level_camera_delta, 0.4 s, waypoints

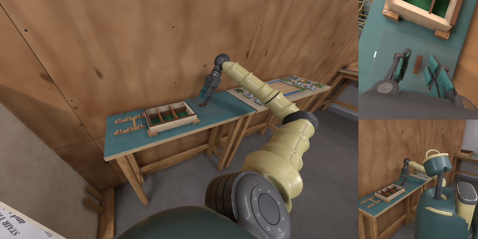R 163 389 707, -36 92 -17, -43 0 90, 44. Camera 458, 0 63 78, 100 1 0

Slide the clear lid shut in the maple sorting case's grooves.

R497535505
